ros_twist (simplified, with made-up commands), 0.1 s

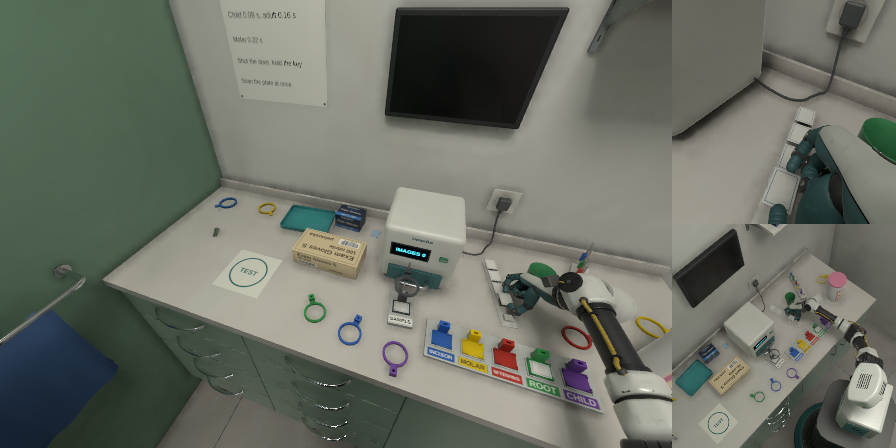R 507 -492 25, 9 43 -90, 98 -21 0, 22, tips 17 21 107, 17 72 108, 7 44 66, -10 41 60, -22 40 54. Base. Camera 76 -9 669, 77 -2 -64, -3 -100 0

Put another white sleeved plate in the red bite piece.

twist: {linear: {x: -0.026, y: 0.015, z: 0.059}, angular: {x: -0.08, y: 0.01, z: -0.26}}
gripper: {position: 0.007}
thumb: {thumb_x: 0.000, thumb_y: 0.000, thumb_z: 0.000}
index: {index_x: 0.000, index_y: 0.000, index_z: 0.000}
middle: {middle_x: 0.000, middle_y: 0.000, middle_z: 0.000}
ring: {ring_x: -0.010, ring_y: 0.007, ring_z: -0.009}
little: {little_x: 0.000, little_y: 0.000, little_z: 0.000}
cmd_vel: {linear: {x: 0.000, y: 0.000}, angular: {z: 0.00}}
